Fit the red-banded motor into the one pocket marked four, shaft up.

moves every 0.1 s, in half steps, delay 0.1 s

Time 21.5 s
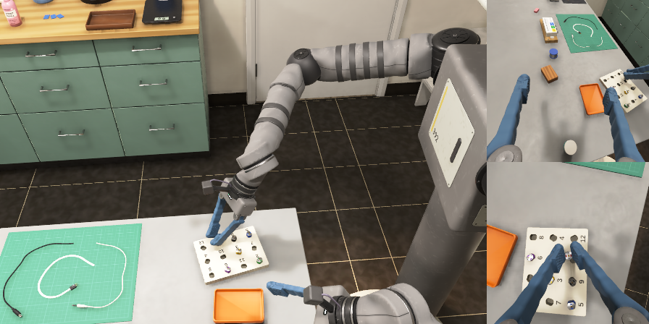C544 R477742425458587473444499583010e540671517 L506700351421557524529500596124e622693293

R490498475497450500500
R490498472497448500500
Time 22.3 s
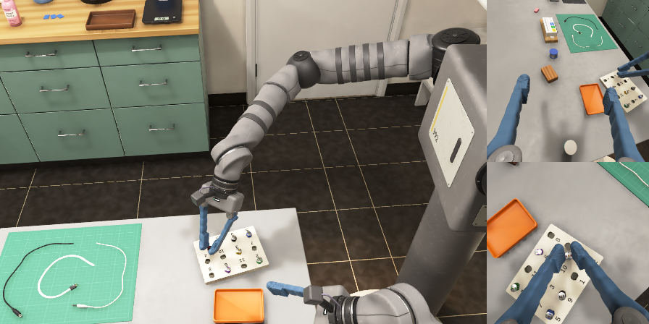C544 R474742417479587455409500542010e539671512 L506700351421557524529500596124e622693293

R492506479498454501500
R493512480498460501500
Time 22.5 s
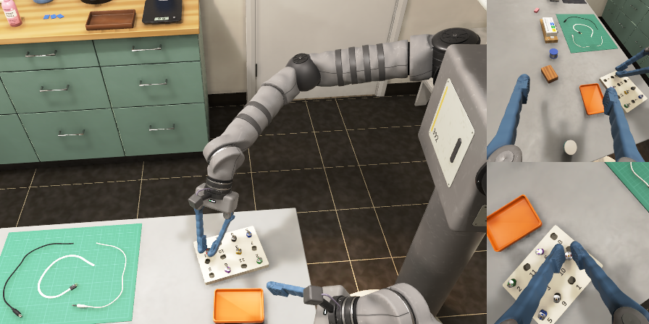C544 R474742416485587452405500531010e539671509 L506700351421557524529500596124e622693293

R495516486
R497514492501486502500
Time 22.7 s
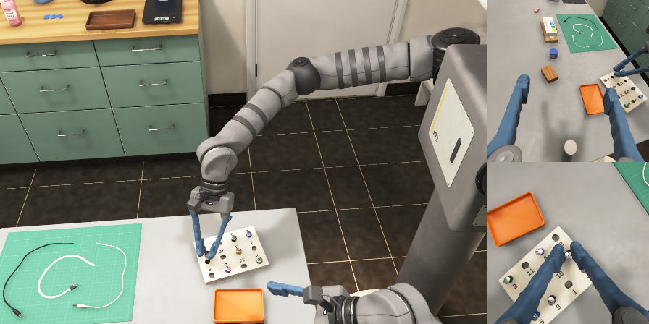C544 R473743414488586451403500524010e538672506 L505700351421557524529500596124e622693293

R500510497501494502500
hold
